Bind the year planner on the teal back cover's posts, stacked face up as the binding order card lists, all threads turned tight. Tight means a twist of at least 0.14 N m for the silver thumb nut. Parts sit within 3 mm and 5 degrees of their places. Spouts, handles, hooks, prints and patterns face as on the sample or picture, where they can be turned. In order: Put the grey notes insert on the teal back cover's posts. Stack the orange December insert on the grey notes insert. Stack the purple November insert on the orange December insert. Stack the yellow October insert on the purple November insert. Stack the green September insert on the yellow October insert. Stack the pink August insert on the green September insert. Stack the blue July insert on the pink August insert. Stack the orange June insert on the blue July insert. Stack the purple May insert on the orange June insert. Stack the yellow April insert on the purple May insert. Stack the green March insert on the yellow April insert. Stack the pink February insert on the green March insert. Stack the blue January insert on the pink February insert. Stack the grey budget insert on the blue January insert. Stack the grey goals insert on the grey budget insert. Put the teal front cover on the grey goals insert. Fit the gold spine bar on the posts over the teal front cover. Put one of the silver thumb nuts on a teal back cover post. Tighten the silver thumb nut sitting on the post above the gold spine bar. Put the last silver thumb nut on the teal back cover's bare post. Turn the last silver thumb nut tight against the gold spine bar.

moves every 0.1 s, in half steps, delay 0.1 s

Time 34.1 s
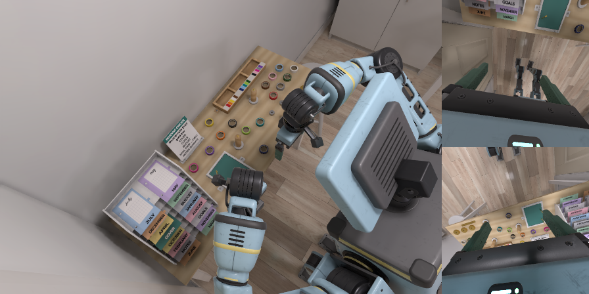C563 R537715359500600500434500425110e600677400 L500716307500600500565500576110e492685235

hold
B501498503
B503494512
B506487524
B509481536
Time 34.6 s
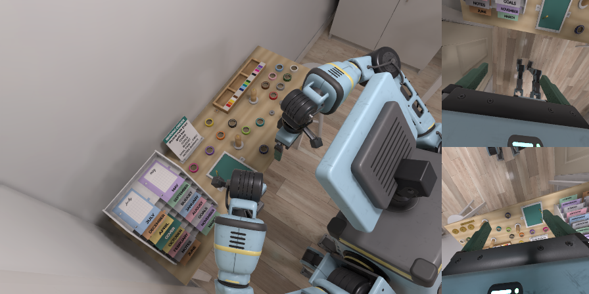C563 R536715358500600500436500423110e599677400 L500716306501600500563500578110e493685234

B512476546
B514472554
B516469560
B517467564
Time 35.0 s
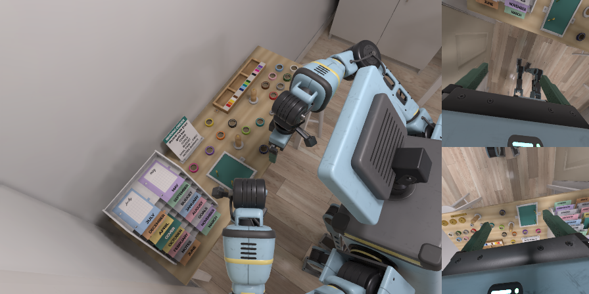C563 R529715357500600500448500415110e587677407 L501716300500600500551500586110e504685229

B518466566
B517466566
B516467563
B515470557
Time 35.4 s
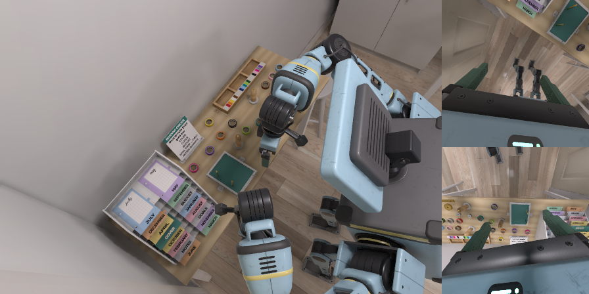C563 R521715355500600500465500406110e568677415 L504716294500600500533500594110e521685224

B513474550
B511479541
B508485530
B505491518
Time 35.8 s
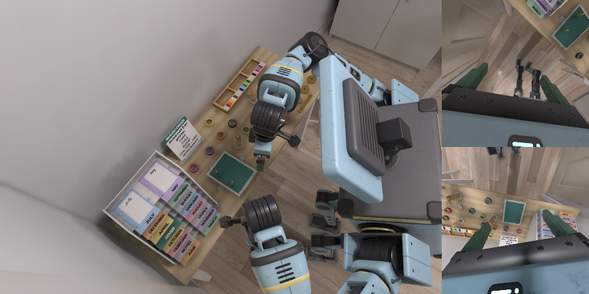C563 R515715352500600500479500402110e552677418 L507716289500600500519500598110e535685222

B501496507
hold
hold
hold
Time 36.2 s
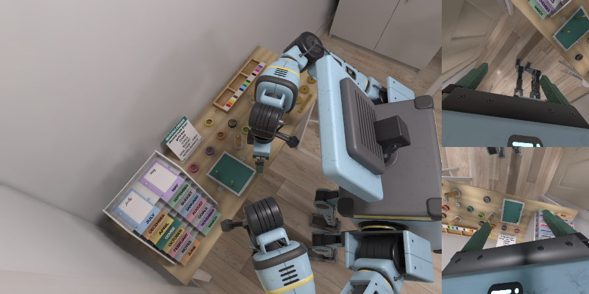C563 R515715351500600500481500402110e548677419 L508716288500600500517500598110e538685222

hold
R500498500e494508501 L499498502e493508499
R503486500e473534499 L502486501e468536505
R501472498e461550492 L503472500502500501500e452550513
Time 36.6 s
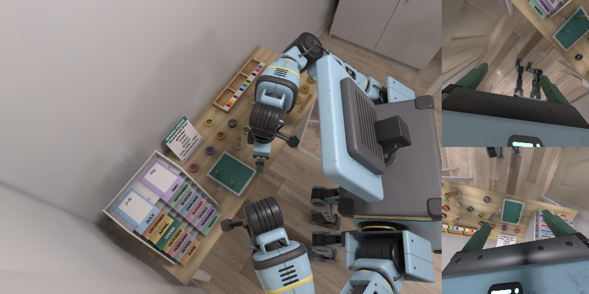C563 R515714351500600500481500402110e548677419 L508715288500600500517500598110e537686222

R498470499e464546487 L498470499e467526512
R498482499e472542483 L497480500e489500504
R500496500e480538487 L500494500498500499500
hold
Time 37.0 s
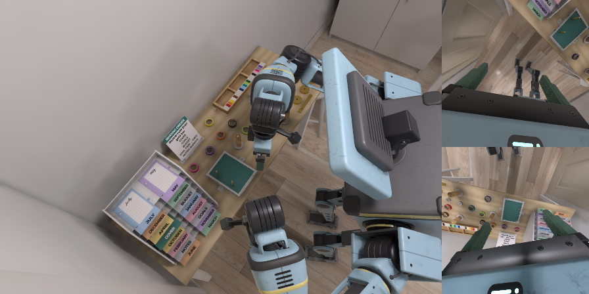C563 R515709351500600500481500402110e541687416 L508710288500600501517499598110e531691224

L500502500
R500498500
hold
R500502500500502500460 L500502500502500501460
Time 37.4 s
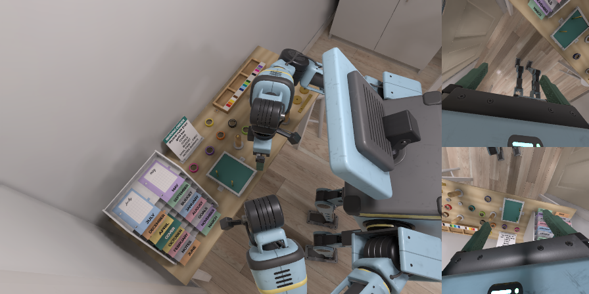C563 R514710351500600500481500402110e540690416 L508710288500600500517500598110e531691224

R497504500500506500460 L496510499504496501460
R495510503498512499460e506492512 L490522497509492505460e517504478
R491518505496522499460e511484521 L481540495515486510460e528514461
R488522509496530499460e513482526 L477550494523484513460e533528455
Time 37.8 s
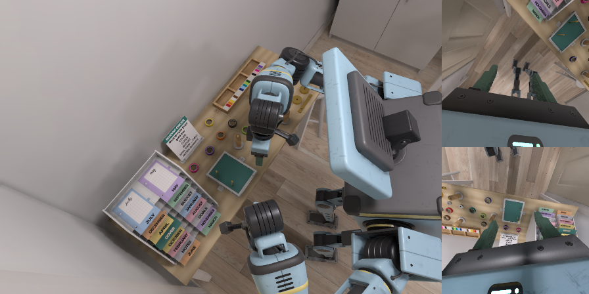C563 R514711352501600499475499403070e540689417 L507714288498600505513496599066e532692222

R485528509494534498467e514480524 L474558495527482514460
R483530509494536498500e516482525 L469560494528480517469
R483530512494536498500e508494519 L468560495528480517500
R484530510494536498500 L467558497529480515500e539552457
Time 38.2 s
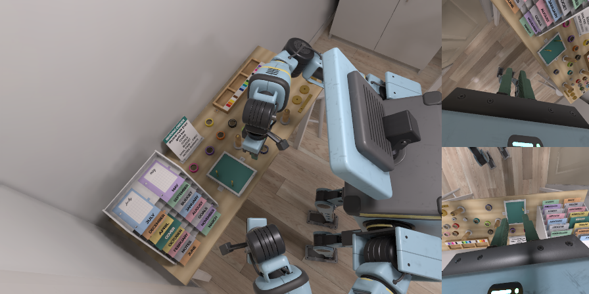C563 R510717354501600495451496413030e543685422 L500727287485596522501478597013e540700212

R483528509494538498500 L464556497530482516500
R483530509494538498500 L462556496529482518500
R484530510496538499500 L460552496529484518500
R484530510496536499500 L457550497529484518500
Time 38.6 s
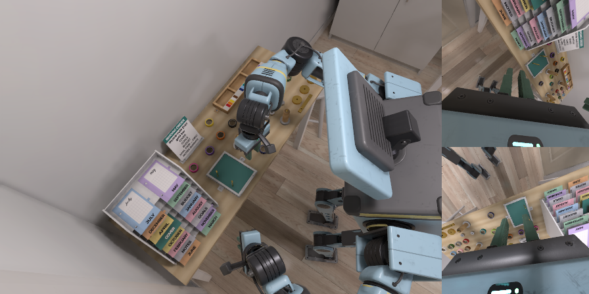C563 R507724356501600490428494431030e543688426 L492739286469587539492457590013e549710203

R483530509494536498500 L455552495529484518500
R483530509494536498500 L455552495532486518500
R481530511494538498500 L455554495532488518500
R483530512494538498500 L455554495533488516500
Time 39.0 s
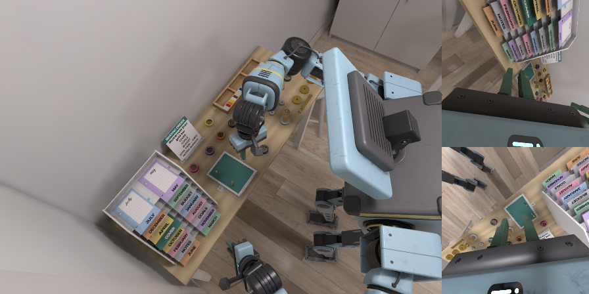C563 R503730358499599487412493453030e544691429 L483750285453571552490437577013e557716198

R484530510494536498500 L455556495534488514500
R483530509494536498500 L455560495534490514500
R483530509495536496500 L458562495536490513500
R483530509496536499500 L460564496537490511500
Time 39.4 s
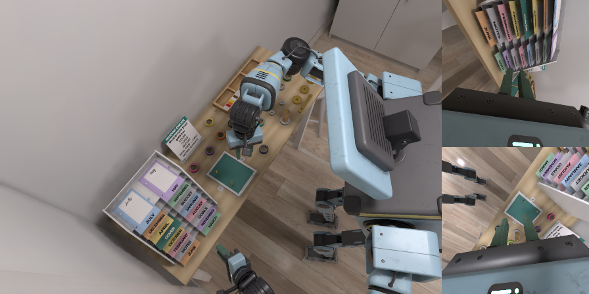C563 R499737360497598483402493480030e544695432 L473763284442551563492419558013e560720197

R481528511496538499500 L458562498537488508500e470526515
R483530512494538498500 L458562498535488507500e466530521
R481530511494538498500 L457560499536488506500e466544524
R484532510494536498500 L456560498536486506500e464556530
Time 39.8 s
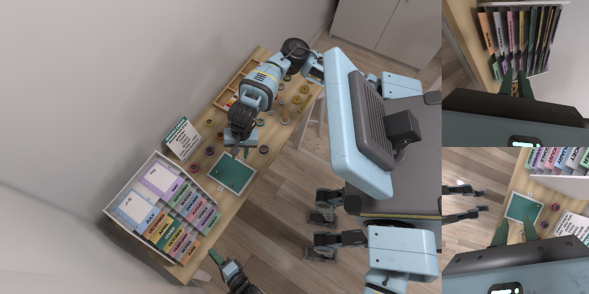C563 R495743363493598481400494508030e544697435 L465777283434530569494406535013e555726200

R483526509496536499500 L451554497535482507500e464556536
R483530512494536498500 L451552497531480506500e462558542
R481528511494538498500 L454546497527480508500
R483530512494536498500 L462538496522482507500
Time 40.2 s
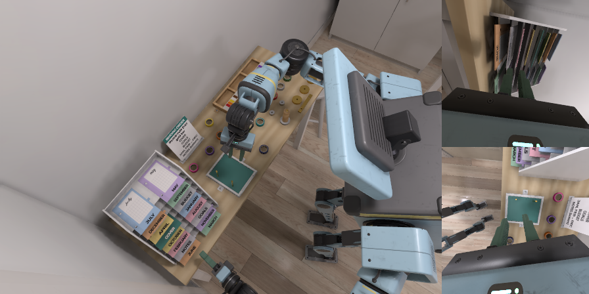C563 R491750365489597479406497535030e545701437 L455789283425510565496401510013e547738208

R483526509496534499500 L475524496515486507500
R487524507497528498500 L486512499509490505500
R491516505498520499500 L494506501
R496510505498512499500 L496502502
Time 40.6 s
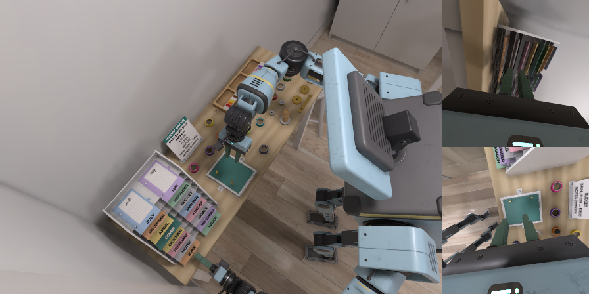C563 R488755367486597479417500556030e545703438 L450794283419500559500400500013e543747214

hold
hold
hold
L479504504
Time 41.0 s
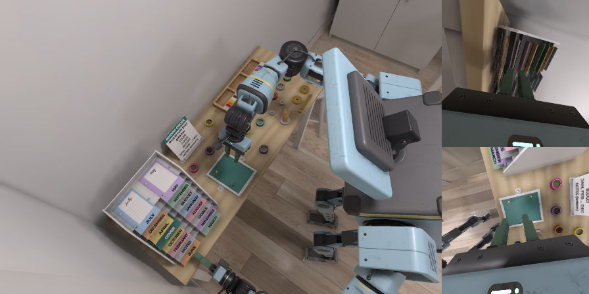C563 R488756367485597479419501559030e545704438 L450794283419500559500400500013e543747214

L459506511
L454506520
L459506523
L466504524
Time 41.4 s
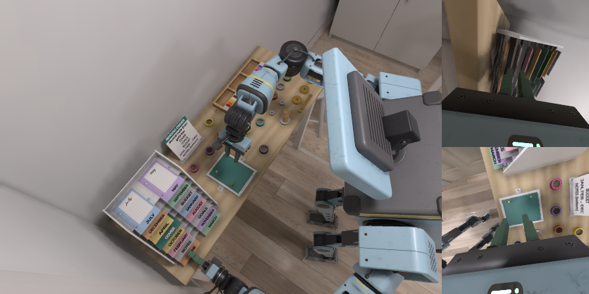C563 R488756367485597479419500559030e545704438 L442795285419500559500400500013e539749219

L471502521
L483500512
hold
L500500500
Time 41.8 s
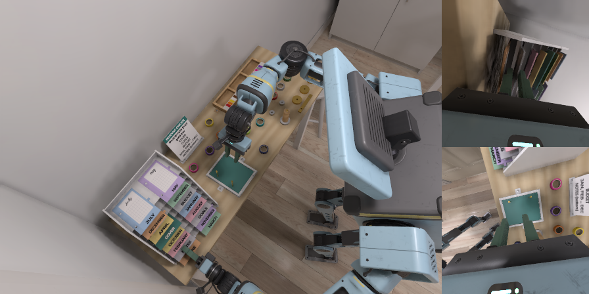C563 R488756367485597479419500559030e545704438 L437795289419500559500400500013e535751225

L500500500500500500496
L500500500
L500500500500500500497
L500500500500500500497
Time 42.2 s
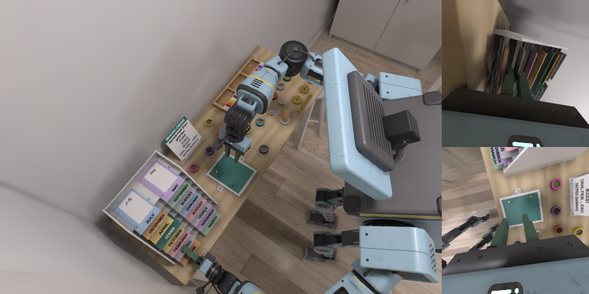C563 R488756367485597479419500559030e545704438 L437795289419500559500400500006e535751225

hold
L500502500500500500497
hold
hold
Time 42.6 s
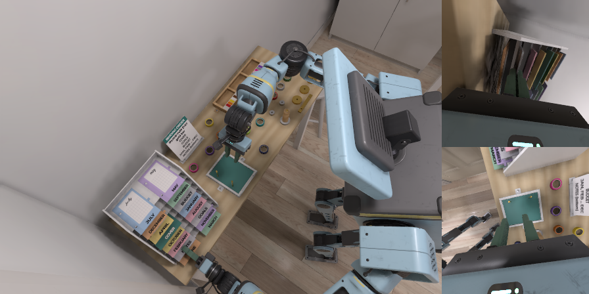C563 R488756367485597479419500559030e545704438 L437795289419499559501400500002e535751225

L504502498501500498504
L512502491
L525502481e512486479
L546500465
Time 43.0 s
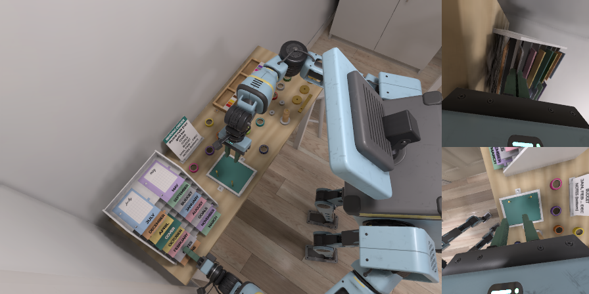C563 R488756367485597479419500559030e545704438 L438795288419499559501400499002e536751224

L565498449
L581496439
L586494436
L587494438
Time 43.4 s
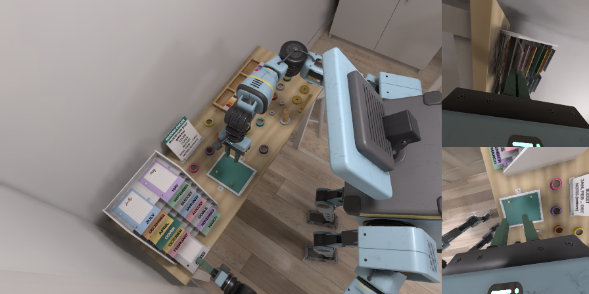C563 R488756367485597479419500559030e545704438 L453795277419500558500400500002e544746213

L586494448
L584490477
L580484512e533474475
L577482545e520484485
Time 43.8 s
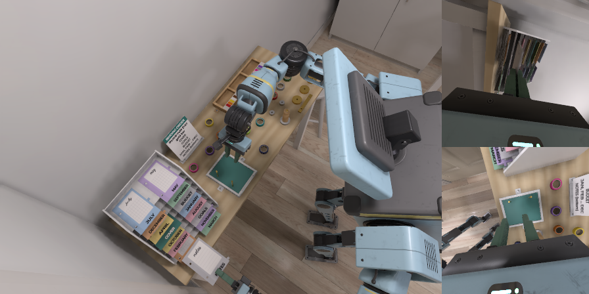C563 R488756367485597479419500559030e545704438 L472793269419500559500400499002e557740202

L576480565
L579482575
L577478573500500500500
L577480573
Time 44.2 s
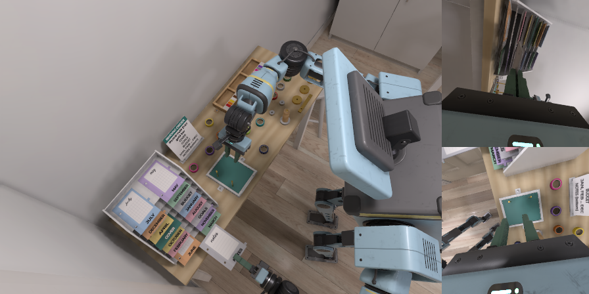C563 R488756367485597479419500559030e545704438 L486789281419500559500400499002e560738200

L577478573
L576480578e486532517
L571480581e479542527
L558482589e471556541
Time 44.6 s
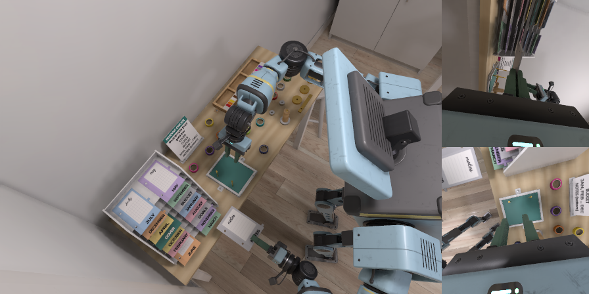C563 R488756367485597479419500559030e545704438 L505785300419500559500400500002e559744202

L540486595500500500500
L516492602
L496496606
L474500604e447556590
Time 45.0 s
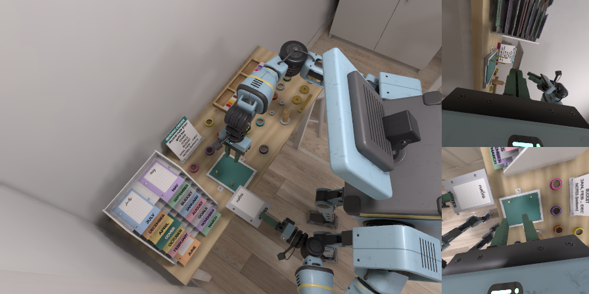C563 R488756367485597479419500559030e545704438 L512782321419500559500400499002e552758214

L458502602e447542593
L452506600e453534593
L452508597e458528592
L452506590e463520586
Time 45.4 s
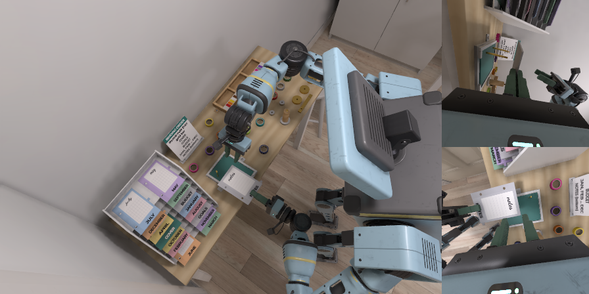C563 R488756367485597479419500559030e545704438 L503783343419499559501400499002e541768233

L457504581e471512576
L469502559
L480502535
L492506514
